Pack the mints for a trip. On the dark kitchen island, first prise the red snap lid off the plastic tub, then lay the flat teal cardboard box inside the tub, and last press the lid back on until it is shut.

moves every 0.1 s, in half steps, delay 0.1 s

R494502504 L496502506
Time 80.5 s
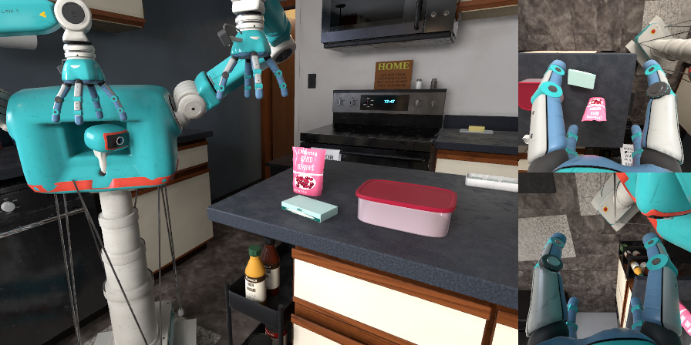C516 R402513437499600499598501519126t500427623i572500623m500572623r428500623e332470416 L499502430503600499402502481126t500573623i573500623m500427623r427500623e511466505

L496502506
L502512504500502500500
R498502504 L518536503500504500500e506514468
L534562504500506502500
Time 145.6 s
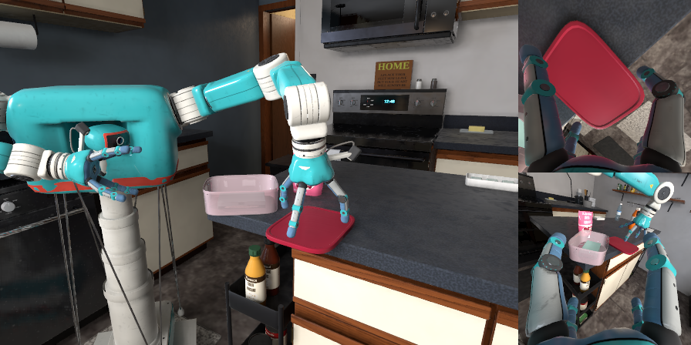C516 R427543424598515511501554416126t500427623i573500623m500573623r427500623e306509401 L527559397511598518582501443123t500568622i595500609m500432623r406500610e508490464

Lt500532478i509500490m500469480r491500490
Lm500478482
hold
hold
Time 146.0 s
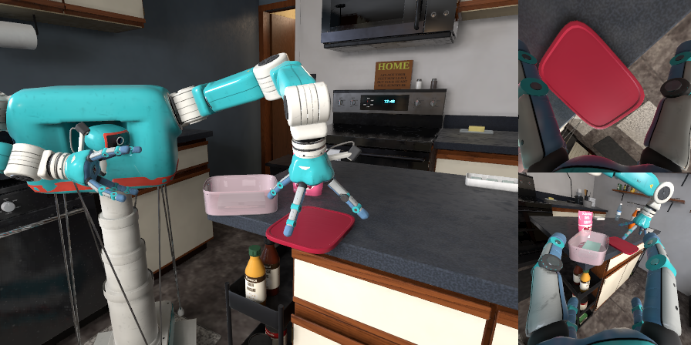C516 R427543424598515511501554416126t500427623i573500623m500573623r427500623e306509401 L527559397511598518582501443126t500603601i603500602m500399604r398500602e508490464

hold
L477512511502504500500
L473522513502504498500
L467536516502504496500
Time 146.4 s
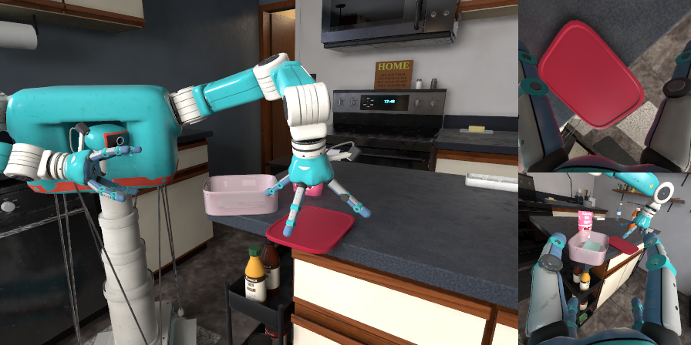C516 R427543424598515511501554416126t500427623i573500623m500573623r427500623e306509401 L527560397511598518583501444126t500604600i603500602m500396600r398500602e509491464

L465546516502504496500t500498502i499500501m500502503r501500501
L473546515
L481540513500502498500t500496505i495500505m500507507r505500505
L489536513t500499501i502500498m500500501r498500498
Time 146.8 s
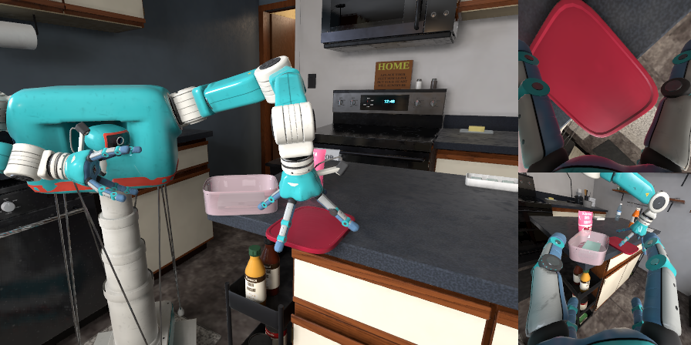C516 R427543424598515511501554416126t500427623i573500623m500573623r427500623e306509401 L523569399514597519582499443126t500602602i600500605m500399603r400500605e509493464

L493530514t500499501i499500502m500506506r501500502
L493522512t500501499i504500496m500498498r496500496
L493514510
hold
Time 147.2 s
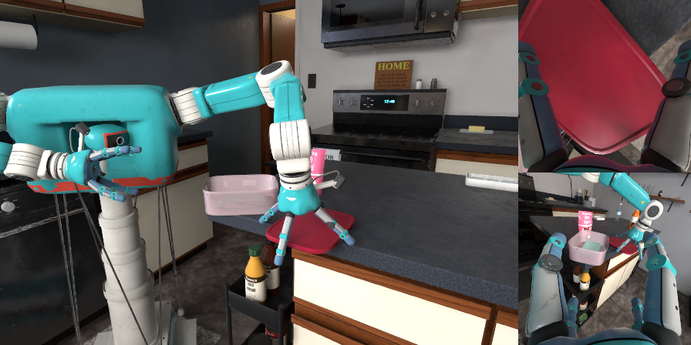C516 R427543424598515511501554416126t500427623i573500623m500573623r427500623e306509401 L523575400514597518582499443126t500601603i600500605m500401606r400500605e510495464

Lm500498498
Lt500498502i498500502m500504504r502500502
Lt500496503i497500503m500505505r503500503
Li497500503m500504504r503500503
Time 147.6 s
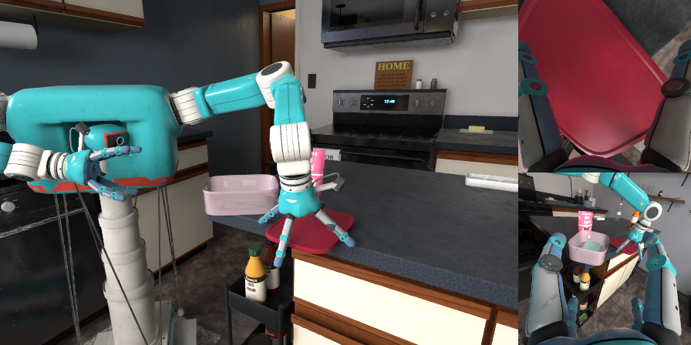C516 R427543424598515511501554416126t500427623i573500623m500573623r427500623e306509401 L523575400514597518582499443126t500600605i600500605m500402607r401500605e510495464

Lt500496502i497500503m500503502r503500503
Lt500497502i497500502r503500502
hold
Lt500500499i500500499m500499499r500500499
Lt500497502i498500502m500505504r502500502
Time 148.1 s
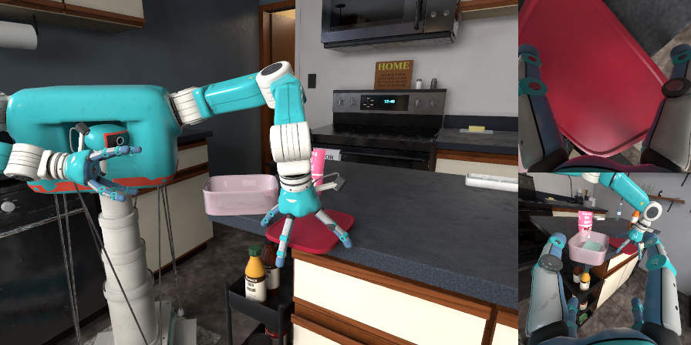C516 R427543424598515511501554416126t500427623i573500623m500573623r427500623e306509401 L523575400514597518582499443126t500594608i595500609m500407610r405500609e510495464

Lt500499500i499500500m500500499r501500500
Lm500499499
Li501500499m500498498
Li502500499r498500499
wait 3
L492500506
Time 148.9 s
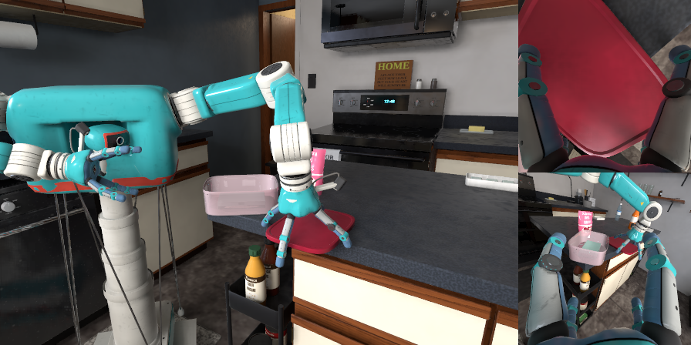C516 R427543424598515511501554416126t500427623i573500623m500573623r427500623e306509401 L523575400514597518582499443126t500594608i595500609m500406610r405500609e510495464

hold
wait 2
Lt500499501m500499500
Lt500495505m500505504
Lt500487511i501500500m500513510
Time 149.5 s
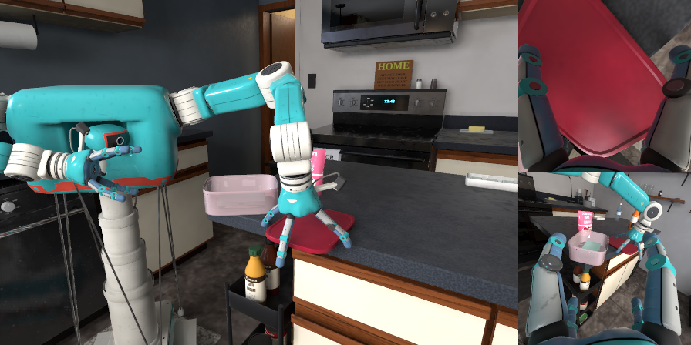C516 R427543424598515511501554416126t500427623i573500623m500573623r427500623e306509401 L523575400514597518582499443126t500594608i595500609m500405609r405500609e510495464

Lt500481513m500519512r499500500
Lt500484510m500517510
hold
Lt500491505m500512506
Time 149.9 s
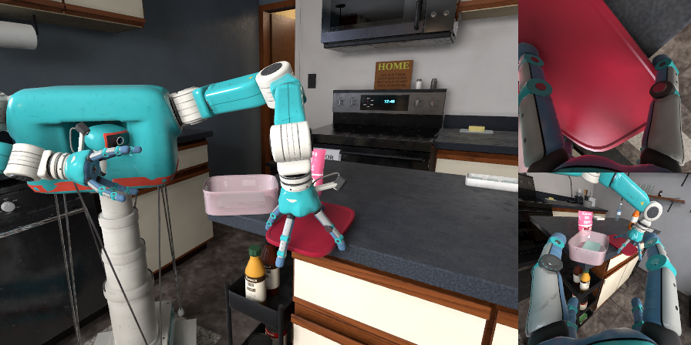C516 R427543424598515511501554416126t500427623i573500623m500573623r427500623e306509401 L523575400514597518582499443126t500581618i597500608m500416617r403500608e510495464

R500500506 Lt500488506m500514507
Lt500487506i501500499m500517508
Lt500480508i498500501m500527510r501500501
Lt500469509i496500504m500543511r504500503
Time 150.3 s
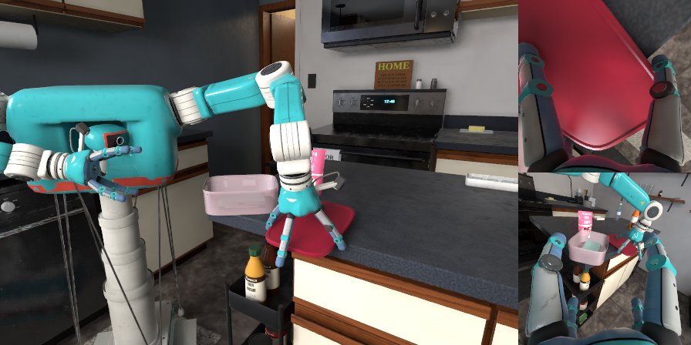C516 R427543424598515511501554416126t500427623i573500623m500573623r427500623e306510401 L523575399515597518582498443126t500581619i597500608m500417618r404500608e510495464

L491502510t500460509i493500506m500557509r506500505
Li493500506r505500504
Lr505500504
L491506510i494500504r505500504
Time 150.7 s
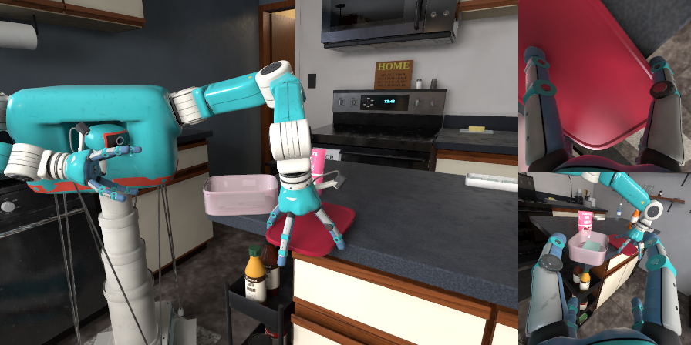C516 R427543424598515511501554416126t500427623i573500623m500573623r427500623e306510401 L523574399515597517582498443126t500579620i591500613m500419618r409500613e510495464

Li495500503r506500504
hold
L489504509
L489502509i501500499r504500503
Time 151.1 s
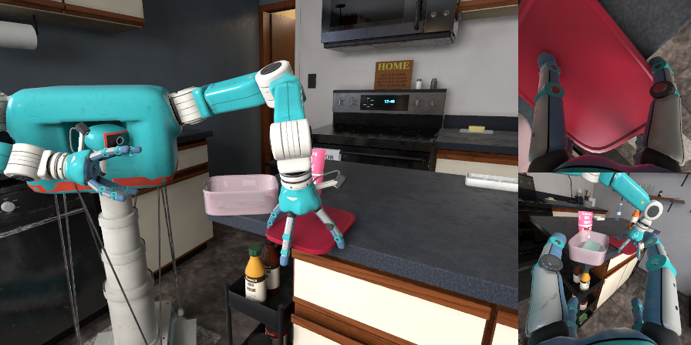C516 R427543424598515511501554416126t500427623i573500623m500573623r427500623e306510401 L523574399515597518582498443126t500578620i583500619m500419618r416500618e510495464

L489500509m500555508r505500503
L491496510r503500502
L492492508r500500499
L490488507r500500499
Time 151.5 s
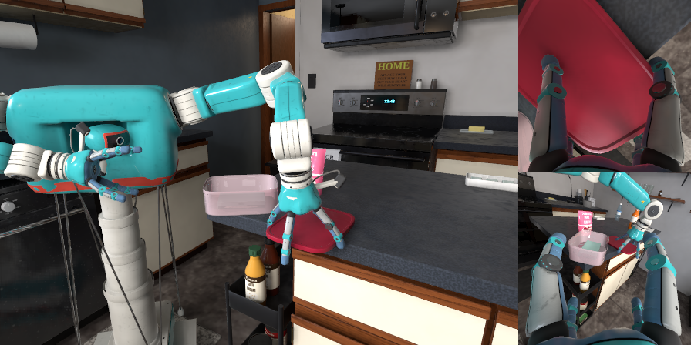C516 R427543424598515511501554416126t500427623i573500623m500573623r427500623e306509401 L523574400514597518582498443126t500578620i581500620m500420619r419500620e510494464

L490484507r501500500
L492484508r504500502
L492488508m500555508r505500502
L490492507
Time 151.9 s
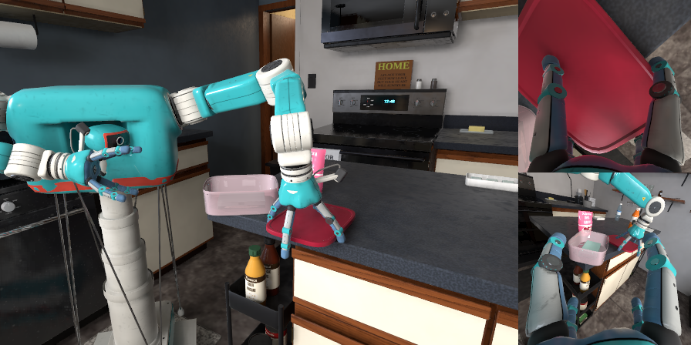C516 R427543424598515511501554416126t500427623i573500623m500573623r427500623e306509401 L523570400514597518582498443126t500578620i581500620m500420619r421500620e510493465

hold
hold
hold
L492498508
L494492508
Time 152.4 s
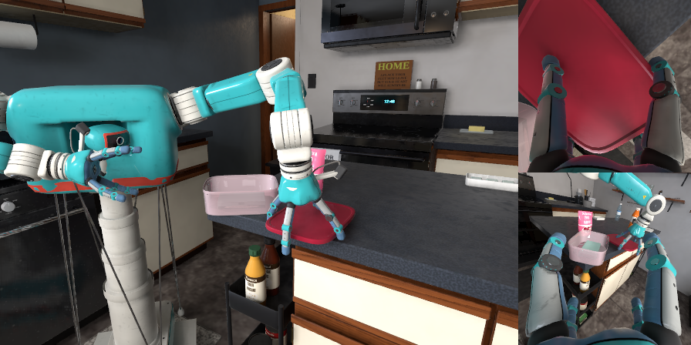C516 R427543424598515511501554416126t500427623i573500623m500573623r427500623e306509401 L523569400514597518582499443126t500579620i581500620m500420619r425500622e510493465

L495476512
L495462516502504500500
L495452520502506500500
L493446522500506500500
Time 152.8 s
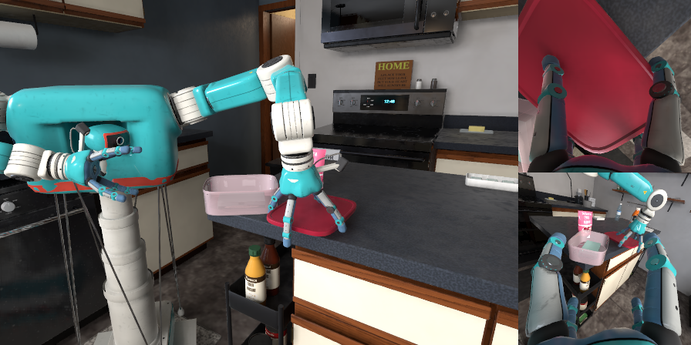C516 R427543424598515511501554416126t500427623i573500623m500573623r427500623e306509401 L524563401514597518581499442126t500579620i581500620m500420619r425500622e511489468

L491442528500510500500
L484442533500514500500
L474448541500518498500
L466458544502522498500
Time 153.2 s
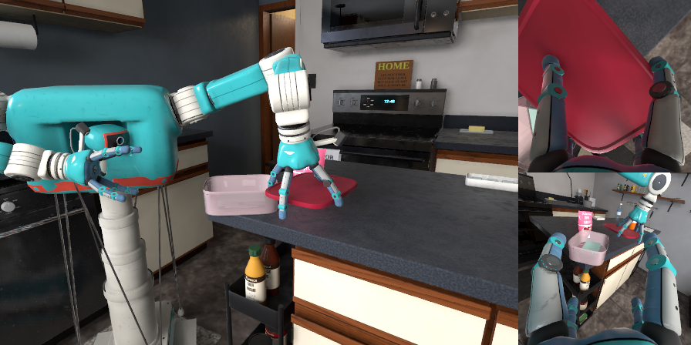C516 R427543424598515511501554416126t500427623i573500623m500573623r427500623e306510401 L522551406516597516576498435126t500579620i581500620m500420619r425500622e513484477

L453472550502528500500
L441484553500532500500e499490510
L437490557500532500500
L437492557502532500500
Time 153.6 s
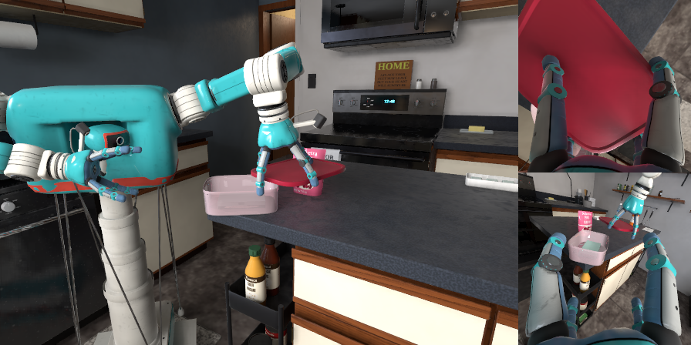C516 R427543424598515511501554416126t500427623i573500623m500573623r427500623e306510401 L512545416520597512560498420126t500579620i581500620m500420619r425500622e515480487

L435496555502532500500
L433498553500532500500
L431504553500532500500
L431506553502530500500
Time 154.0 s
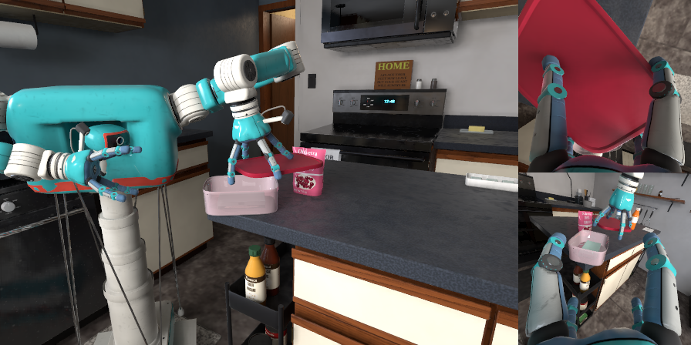C516 R427543424598515511501554416126t500427623i573500623m500573623r427500623e306510401 L498544428523597507538497408126t500579620i581500620m500420619r425500621e517480494

L431508551502530502500
L431508549500530502500
L440512545500526500500
L450520537502522500500
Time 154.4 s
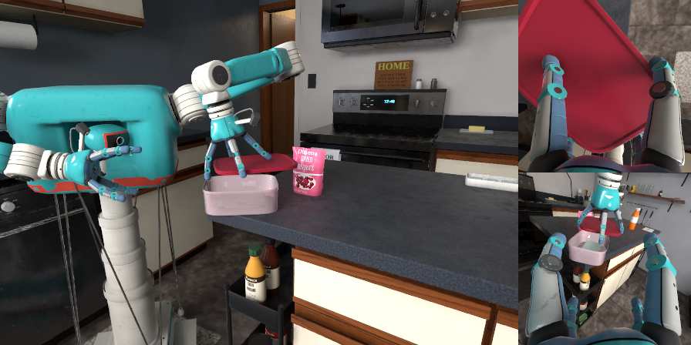C516 R427543424598515511501554416126t500427623i573500623m500573623r427500623e306510401 L483546439524597501514498401126t500579620i581500620m500420619r425500621e517480495

L465528524502516502500
L479532515500508502500
L489532509500504500500
L494526506e497506474
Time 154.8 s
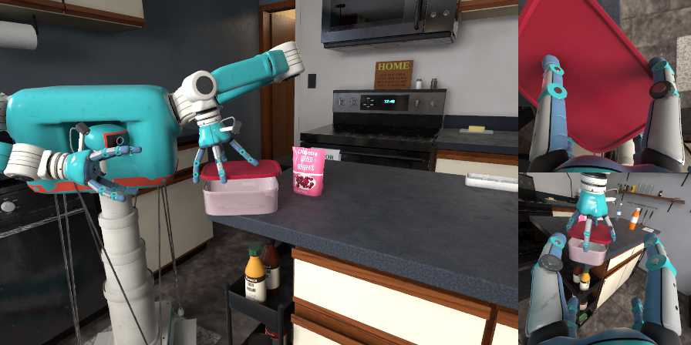C516 R427543424598515511501554416126t500427623i573500623m500573623r427500623e306510401 L478552442523597500506498400126t500578620i581500620m500420619r425500621e517481492

L494518504
hold
R498500506
hold
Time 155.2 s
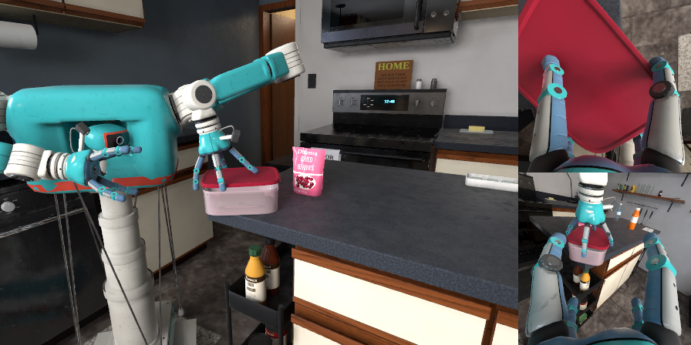C516 R427543424598515511501554416126t500427623i573500623m500573623r427500623e306510401 L478555443523597500506498400126t500578620i581500620m500420619r425500621e517481491

hold
hold
hold
L492500504
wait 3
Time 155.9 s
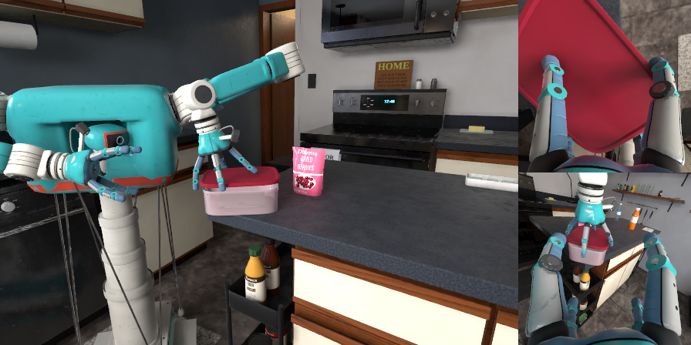C516 R427543423598515511501554416126t500427623i573500623m500573623r427500623e306510401 L478555443523597500506498400126t500578620i581500620m500420619r425500621e517481491

L496502502
L494506500500502500500
L494510500
L494512502
L496512502
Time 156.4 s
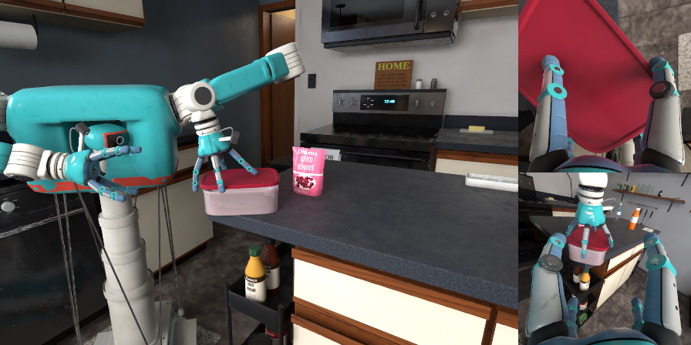C516 R427543423598515511501554416126t500427623i573500623m500573623r427500623e306510401 L478557442523597499505498400126t500578620i581500620m500420619r425500622e517481490

L496512504
L494508504
L494506504
hold
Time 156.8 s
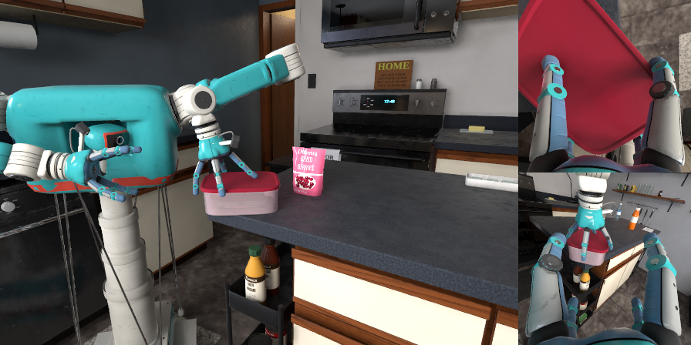C516 R427543423598515511501554416126t500427623i573500623m500573623r427500623e306510401 L478558442523597500505499400126t500578620i581500620m500420619r425500621e517482489

hold
Lt500468508m500548509
Lt500478507i507500495m500536510r495500498
Lt500496502i514500489m500514507r484500491
Lt500517489i518500485m500487493r478500485
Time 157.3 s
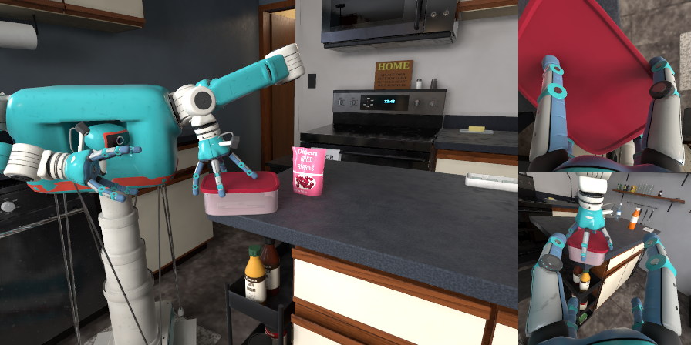C516 R427543423598515511501554416126t500427623i573500623m500573623r427500623e306510401 L478558442523597500504499400126t500579620i582500619m500420619r422500620e517482489

Lt500522483i518500485m500478483r477500481
Lt500519484i516500484r484500485
Lt500511489m500486486r491500490
hold
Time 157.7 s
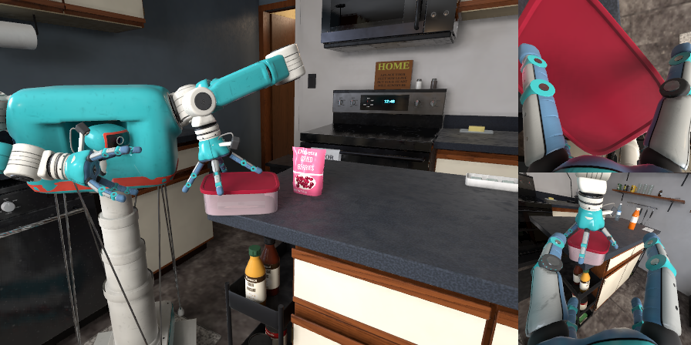C516 R427543423598515511501554416126t500427623i573500623m500573623r427500623e306510401 L478559442523597500505499400126t500600604i601500604m500400604r398500602e517482489

hold
hold
L502500502t500498502i500500501m500504504r501500501
L508500502t500489509i491500507m500512511r509500508
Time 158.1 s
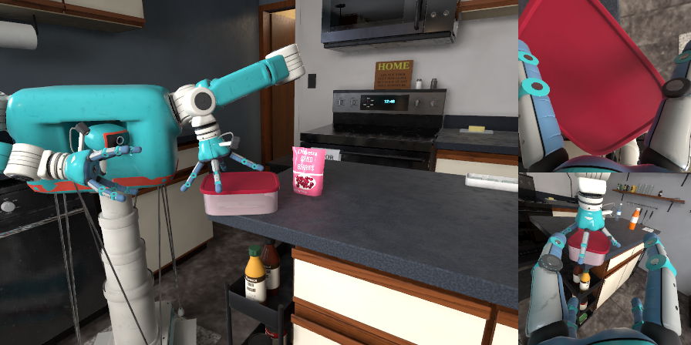C516 R427543423598515511501554416126t500427623i573500623m500573623r427500623e306510401 L478559442523597499505498400126t500603601i602500603m500397601r398500603e517482490

L508500504t500490508i489500508m500511509r509500507
L508500504i494500504m500505503r506500504
Lt500503495i496500502r501500499
Lt500502496r498500497
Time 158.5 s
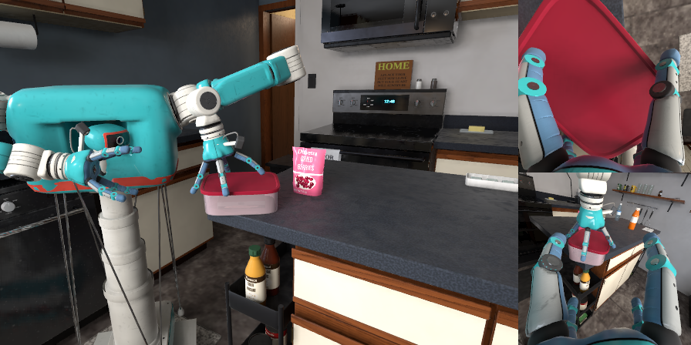C516 R427543424598515511501554416126t500427623i573500623m500573623r427500623e306510401 L481559442523597499505498400126t500593610i590500612m500410613r409500613e518483493

L496502506t500504496i497500502m500488489r489500489
L496502508t500504498i493500505m500492493r492500493
L495500510t500500501i491500505m500498498r498500498
L495500512t500495503i492500505m500504503r502500502
